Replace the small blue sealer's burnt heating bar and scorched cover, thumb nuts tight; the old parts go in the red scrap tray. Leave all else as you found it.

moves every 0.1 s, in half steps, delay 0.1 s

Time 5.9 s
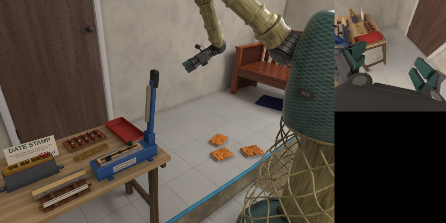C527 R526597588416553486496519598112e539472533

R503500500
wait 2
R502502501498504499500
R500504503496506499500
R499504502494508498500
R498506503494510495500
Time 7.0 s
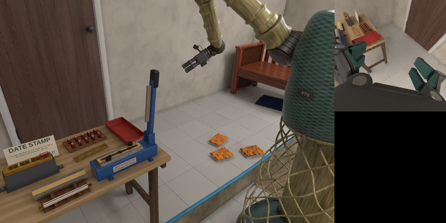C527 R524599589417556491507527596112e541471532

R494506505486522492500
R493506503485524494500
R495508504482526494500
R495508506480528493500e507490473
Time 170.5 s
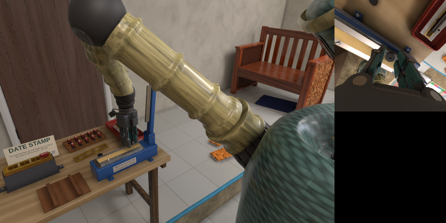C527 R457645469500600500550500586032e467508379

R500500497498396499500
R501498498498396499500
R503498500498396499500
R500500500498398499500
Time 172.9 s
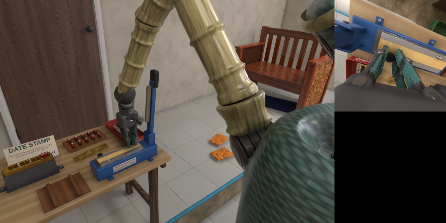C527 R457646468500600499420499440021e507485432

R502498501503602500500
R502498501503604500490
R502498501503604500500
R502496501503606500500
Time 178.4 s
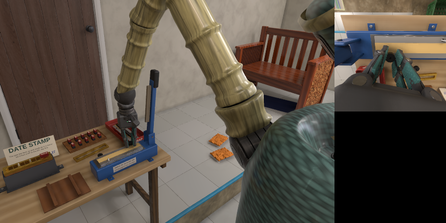C527 R457646468500600499404500472021e502485426

R502498501503604500490
R500498500503604500500
R502496501503604500500
R502496501504606498500
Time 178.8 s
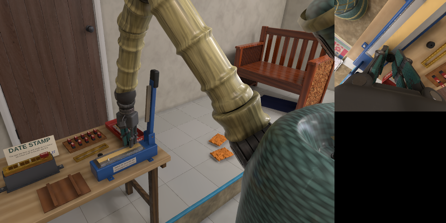C527 R457646468499600499412500547021e492488412

R502496501504604498500
R500496500504604498500
R500496500504604498500e445542423
R500494500506604499500
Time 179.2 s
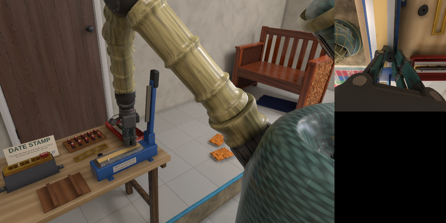C527 R457646468500600499471501596021e480495397

R500494500504604501500
R500494500504604501500
R500494500506600499500
R500494500504590498500
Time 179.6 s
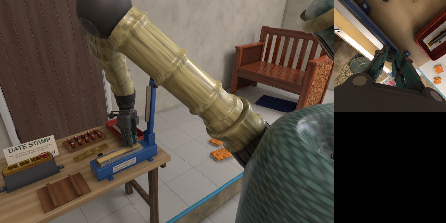C527 R457646468499600498546502589021e469505384

R500494500504572498500
R500494500503542500500
hold
R500494500503502500500
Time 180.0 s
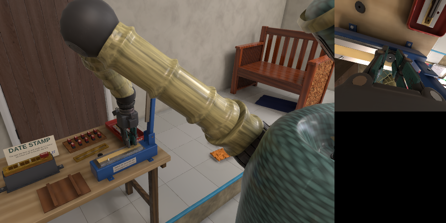C527 R457647468500600499579501561021e463513376

hold
R501498498500500500500
hold
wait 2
R500496500501496498511
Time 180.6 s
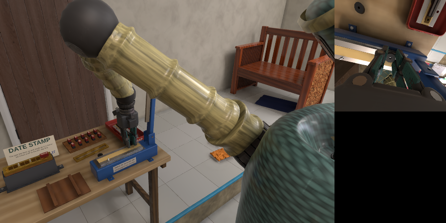C527 R457647468500600499580501560021e463513376

R500494500503488500500
R500494500503458500500
R501498498501426498500
R503500500498406499500
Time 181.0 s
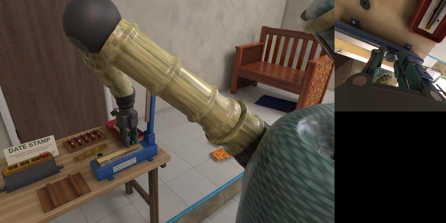C527 R457646468500600500565500576032e465511377

R502500501498400499500
R500498500498396499500e545452557
R501498498498396499500
R501500498498396499500
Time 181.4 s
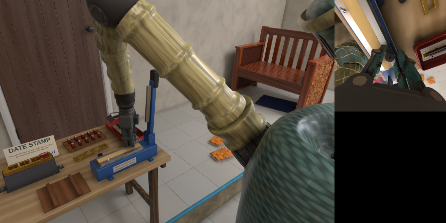C527 R457646469500600500495500600032e474500388

R500500500498396499500
R500500500498396499500
R500500500498398499500
R500500497498396499500
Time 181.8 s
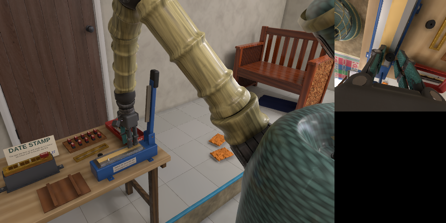C527 R457646469500600500427500568032e485492403

R501500498498396499500
R501500498498398499500
R500498500497398500500
R500498500497398500500
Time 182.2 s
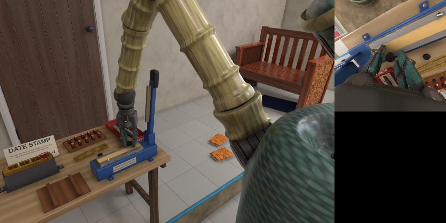C527 R457646468500600500400500496032e496487417

R501500498498400499500
R501500498500412500500
R498500499500428500500
R500500497500460500500
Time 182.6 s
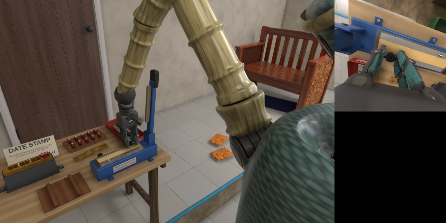C527 R457646469500600500426500433032e506485430

R501500498
hold
R500498500500500500500
hold
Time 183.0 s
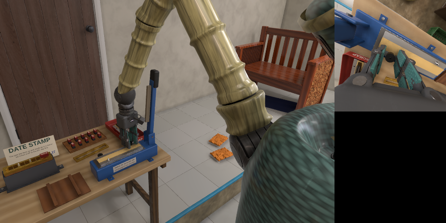C527 R457646468500600500434500425032e508485433

R500498500500502500481
hold
R501498498500510500500
R503500500500542500500
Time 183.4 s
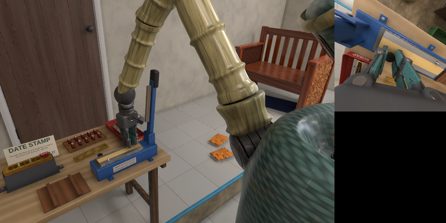C527 R457646468500600500433500425020e508485433

R500498500500574500500
R500498500503592500500
R500498500503602500490
R500498500503604500500
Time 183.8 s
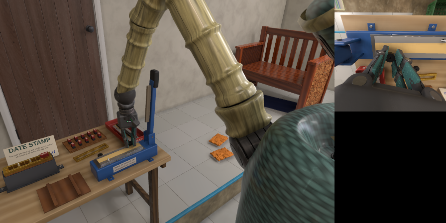C527 R457646468500600499404500471020e502486425

R502498501503606500500e450512432
R502498501503606500500
R502496501504604498500
R500496500504604498500
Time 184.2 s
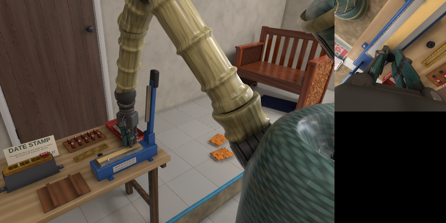C527 R457646468499600498412500547020e492488413

R500496500506604499500
R502496501504604501500
R502496501504606501500
R502494501504606498500
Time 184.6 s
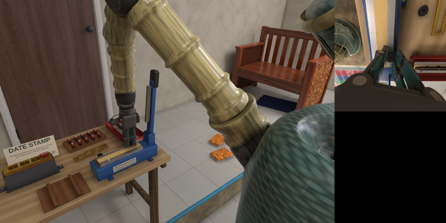C527 R457646468499600499470501596020e480495397

R500494500504604498500
R500494500506604499500
R500494500504602501500
R500494500503590500500
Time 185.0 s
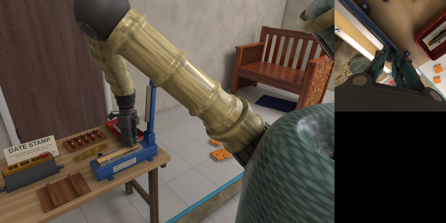C527 R457646468500600499546501589020e469506382

R500494500503572500500
R500494500503542500500
hold
hold
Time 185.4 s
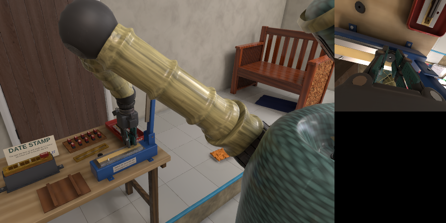C527 R457647468499600499580501561020e463514375

R501498498500500500500
hold
hold
hold
R500496500500496500512
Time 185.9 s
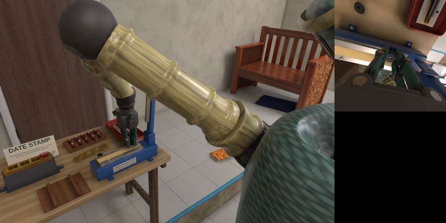C527 R457647468500600499580501560020e462514375

R500494500503488500500
R500494500501458498500
R501498498498426499500
R502500501498406499500
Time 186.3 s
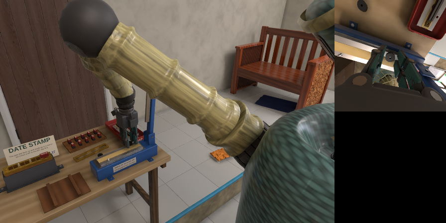C527 R457646468500600500571500571032e464512376

R502500501498400499500e541452549
R501500498498398499500
R501500498498398499500
R501500498498396499500
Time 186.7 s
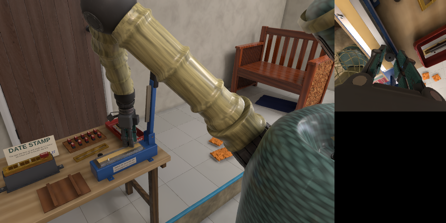C527 R457646469500600500505500600032e473501387

R500500500498396499500
R500498500497396500500
R501498498497396500500
R501500498498398499500
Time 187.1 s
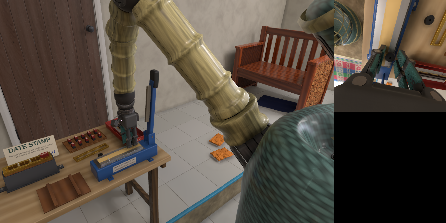C527 R457646469500600500433500574032e485492402

R501500498500396500500
R498500499500398500500
R500500500498398499500
R500500500498398499500
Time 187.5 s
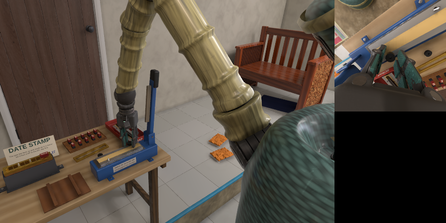C527 R457646468500600500400500506032e496487417

R500500497498400499500
R501500498498410499500
R501498498500428500500
R501498498500460500500
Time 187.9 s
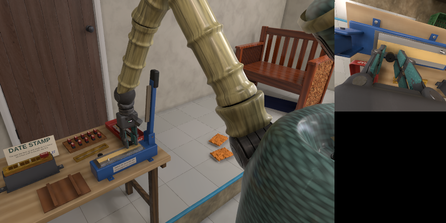C527 R457646469500600500422500438032e505485429

R501498498500488500500
hold
R500500500
R500500500500500500500
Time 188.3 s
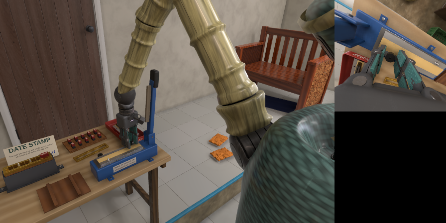C527 R457646468500600500435500424032e508485432

hold
R501500498500502500481
R501498498500504500500
R500498500500524500500
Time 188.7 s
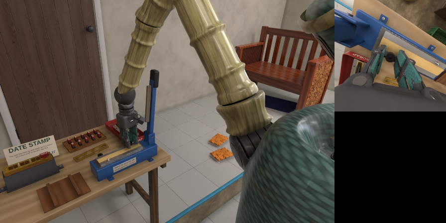C527 R457646469500600500434500425032e508485432

R500498500500558500500
R500498500502586501500
R500498500503598500500
R500498500503602500500
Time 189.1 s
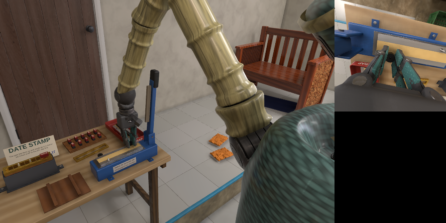C527 R457646468500600499411499454020e503486426

R500498500503604500500
R502498501503604500500
R502496501503604500500
R502496501503604500500
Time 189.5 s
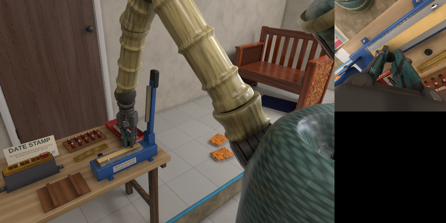C527 R457646468499600499404500529020e493488413

R502496501504604498500e442530423
R502496501504604498500
R502496501504604498500
R502494501503604500500
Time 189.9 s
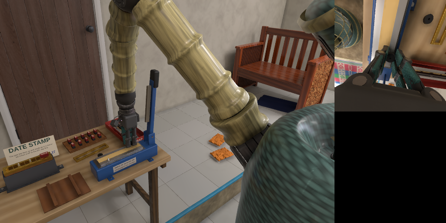C527 R457646468499600499452501588020e481494399

R500494500503604500500
R500494500506606499500
R500494500506606499500
R500494500504596498500
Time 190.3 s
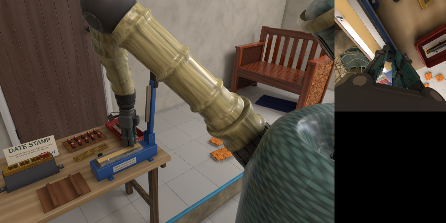C527 R457647468499600499528501596020e470504384

R500494500503582500500
R500494500503558500500
R500494500503526500500
hold
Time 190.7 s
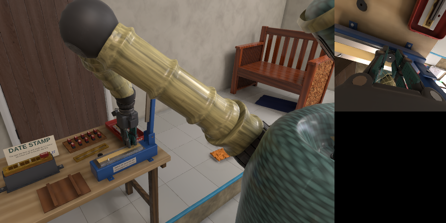C527 R457647468500600499578501563020e463514375

hold
R501498498500500500500
hold
hold
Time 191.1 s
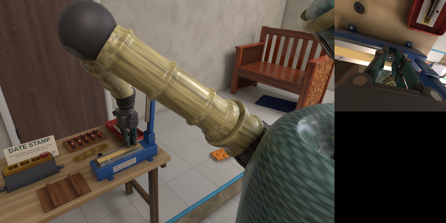C527 R457647468500600499580501560020e462514375

hold
R500496500500496500512
R500494500503488500500
R500494500503458500500
R501498498500426500500
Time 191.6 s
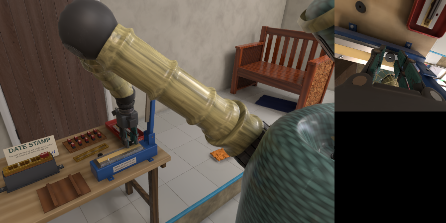C527 R457646469500600500575500566032e463514375

R503500500498406499500
R502500501498398499500e541452552
R500500500498398499500
R501500498498398499500
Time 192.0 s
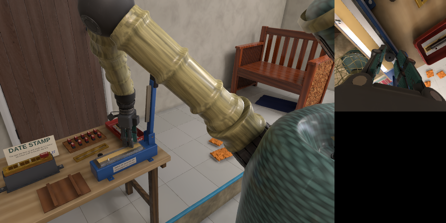C527 R457646469500600500515500599032e470504384

R501498498498396499500
R501498498498396499500
R500500500498396499500
R500500500498396499500
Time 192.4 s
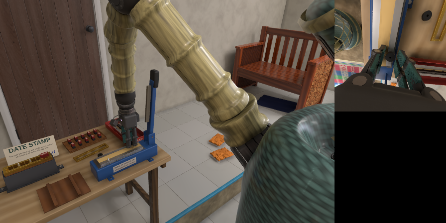C527 R457646468500600500441500581032e481494398

R500500500498398499500
R501500498498398499500
R500500497498398499500
R501500498498396499500
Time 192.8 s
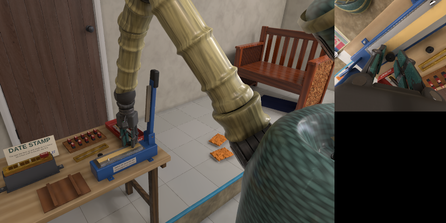C527 R457646469500600500401500516032e493488413

R500500500498396499500
R500500500498400499500
R498498499500412500500
R501498498499428502500
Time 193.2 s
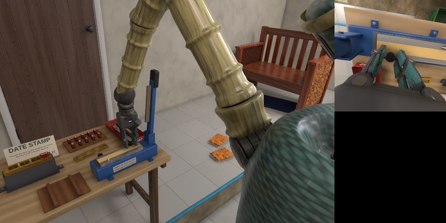C527 R457646469500600500417500444032e503486426

R502500497498458499500
R501500498
hold
hold
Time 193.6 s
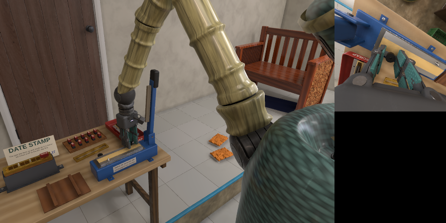C527 R457646468501600500435500424032e507486432

hold
hold
hold
hold
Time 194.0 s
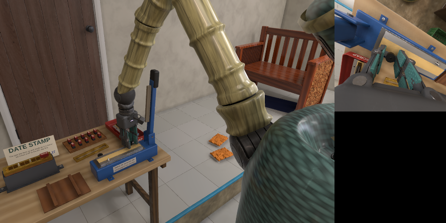C527 R457646469501600500435500424032e507486432

R503498500
hold
hold
hold
R500500500502502501481
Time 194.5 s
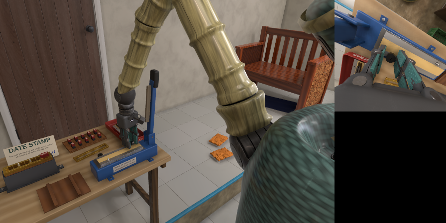C527 R458646469501600500434500424032e507485432

R500500500502510501500
R500498500500540500500
R502498501500574500500
R502498501502594501500
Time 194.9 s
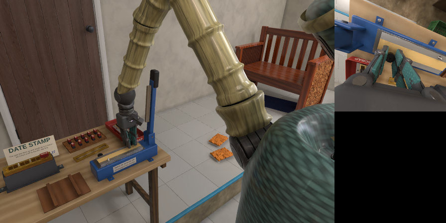C527 R457646468500600500420500439021e505486430

R502498501502602501500
R502496501503604500490
R502496501503604500500
R502496501503606500500
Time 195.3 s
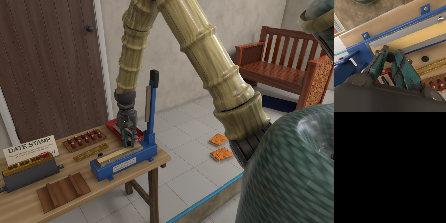C527 R457646468499600499400500509020e496487418

R502496501504606498500e442524423
R502496501504606498500
R502496501504606498500
R502494501504606498500
